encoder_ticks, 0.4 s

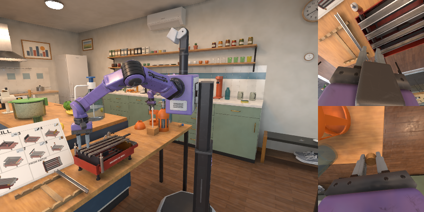R joints 108 57 30 61 106 69 -112, 521 -562 109, 0 0 -100, 99 -14 0, 30. L joints 144 64 6 90 -47 -70 -29, 465 520 171, 0 1 -100, -78 -63 -1, 27. Torso joints 836. Base. Camera -172 1138 540, 33 -92 -20, -94 -33 -1
3279,2698,2387,2746,3252,2828,771,30,3692,2778,2112,3072,1513,1251,1722,27,836,0,0,2048

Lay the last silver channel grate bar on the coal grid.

3279,2698,2387,2747,3251,2828,771,20,3596,2820,2078,2926,1566,1325,1853,27,836,0,0,2048
